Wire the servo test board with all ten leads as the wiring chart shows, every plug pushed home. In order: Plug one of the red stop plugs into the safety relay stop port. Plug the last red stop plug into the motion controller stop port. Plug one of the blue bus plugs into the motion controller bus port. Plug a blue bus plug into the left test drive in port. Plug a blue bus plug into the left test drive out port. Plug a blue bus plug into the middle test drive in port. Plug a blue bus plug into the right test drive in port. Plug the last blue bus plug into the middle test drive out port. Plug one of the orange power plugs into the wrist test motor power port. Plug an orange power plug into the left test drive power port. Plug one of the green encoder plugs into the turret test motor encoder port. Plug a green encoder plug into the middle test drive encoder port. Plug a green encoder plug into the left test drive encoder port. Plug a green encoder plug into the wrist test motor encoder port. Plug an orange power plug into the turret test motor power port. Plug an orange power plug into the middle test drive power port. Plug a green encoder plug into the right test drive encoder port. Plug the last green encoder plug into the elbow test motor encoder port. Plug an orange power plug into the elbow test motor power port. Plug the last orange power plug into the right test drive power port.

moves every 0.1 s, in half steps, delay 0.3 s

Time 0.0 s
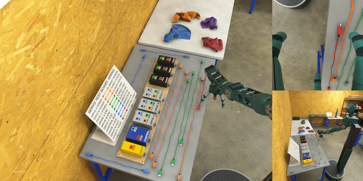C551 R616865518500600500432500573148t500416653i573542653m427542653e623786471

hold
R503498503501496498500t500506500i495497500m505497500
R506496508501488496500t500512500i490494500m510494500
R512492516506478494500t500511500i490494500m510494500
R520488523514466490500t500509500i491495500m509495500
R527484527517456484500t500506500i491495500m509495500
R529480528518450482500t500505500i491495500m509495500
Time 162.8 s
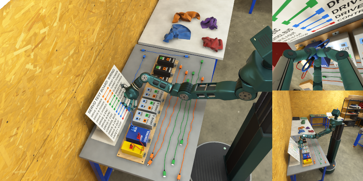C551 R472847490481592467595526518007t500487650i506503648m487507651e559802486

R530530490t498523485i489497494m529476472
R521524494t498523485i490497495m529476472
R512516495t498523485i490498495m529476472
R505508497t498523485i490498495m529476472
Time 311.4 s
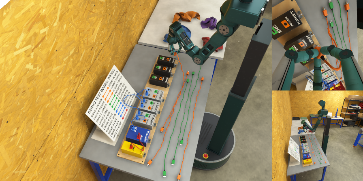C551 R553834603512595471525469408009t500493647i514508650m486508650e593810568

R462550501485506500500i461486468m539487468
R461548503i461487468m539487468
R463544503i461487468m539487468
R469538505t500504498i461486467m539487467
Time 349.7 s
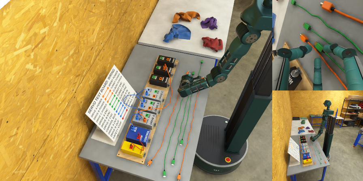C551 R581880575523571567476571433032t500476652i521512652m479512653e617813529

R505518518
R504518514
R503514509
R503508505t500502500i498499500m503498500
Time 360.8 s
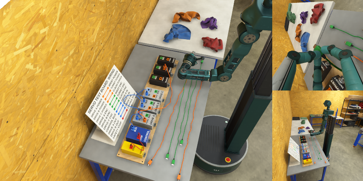C551 R586833594535550579469586460006t500499645i515509652m487508651e626815532

R509400545523518507500
R500422540515512511500
R487450536507506517500
R468488528492498525500
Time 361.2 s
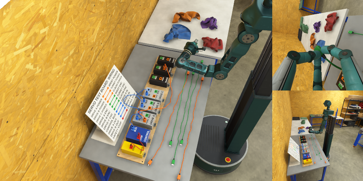C551 R589810603543538581460589479006t500499645i515509652m487508651e621814535

R456520522481494536500
R449542518474492544500
R448550513470492549500
R450550512472492552500
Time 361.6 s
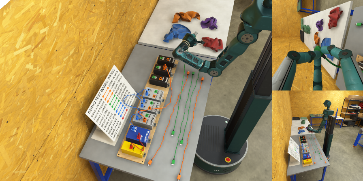C551 R585803610540545580446582480006t500499645i515509652m487508651e613811540

R454546513473492554500
R461544511475494555500
R463540512476498558500
R464538510477502556500
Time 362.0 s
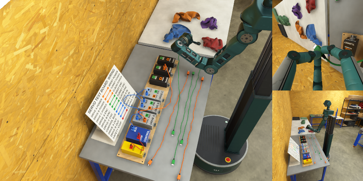C551 R573814613514571569423552463006t500499645i515509652m487508651e608809543

R464538510477506556500
R464538510475510553500
R464536510474512553500
R463534512472516550500
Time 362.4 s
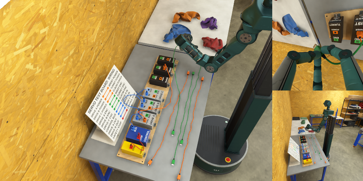C551 R564823615482581556410510457006t500499645i515509652m487508651e609809547

R464536510469520547500
R462536509464524543500
R460536509461526540500
R459538511462526536500
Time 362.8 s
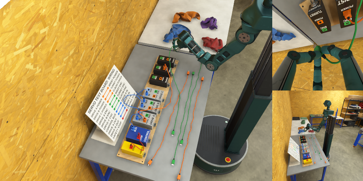C551 R556831617457579544410468469006t500499645i515509652m487508651e612809551

R459540511460526534500
R462542514466522529500
R466544517472518525500
R470544524480512517500
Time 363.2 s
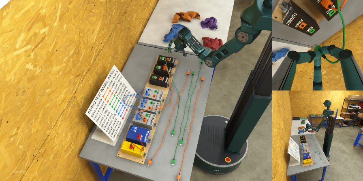C551 R547839618443575532420440499006t500499645i515509652m487508651e611807557

R476546530491506510500
R479546533
R482542532500500500500
R486536525
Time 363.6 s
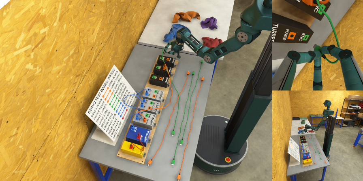C551 R539848623434571525432430521006t500499645i515509652m487508651e610804563

R490530518
R494520513
R498510508
R499504504
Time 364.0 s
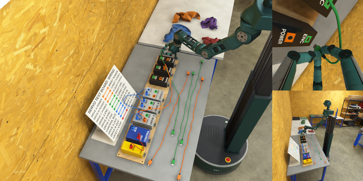C551 R535857629434571525432429521006t500499645i515509652m487508651e606800568

R500502500
hold
hold
hold
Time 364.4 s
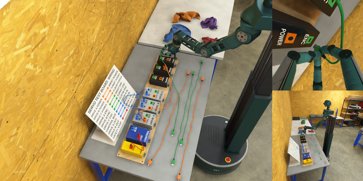C551 R535859630434571525432430521006t500499645i515509652m487508651e605798570

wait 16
R500504500
R500508500
R500512500499498498500
R501516498
R501516498499498498500
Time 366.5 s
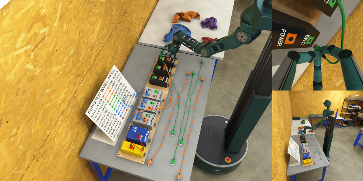C551 R535860630434571525432430521006t500499645i515509652m487508651e604798570

R501516498
R500514500
R501514498
R500508500
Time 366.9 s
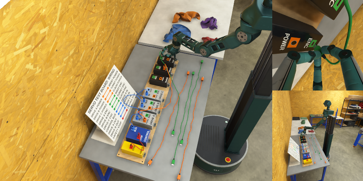C551 R535863630435572524431431521006t500499645i515509652m487508651e604797571

R500506500
R500506500501500498500
hold
hold
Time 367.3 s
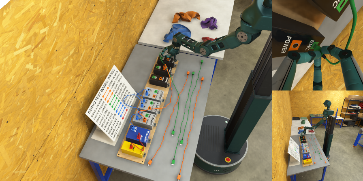C551 R535865630435572524431431521006t500499645i515509652m487508651e603796572

hold
hold
hold
hold
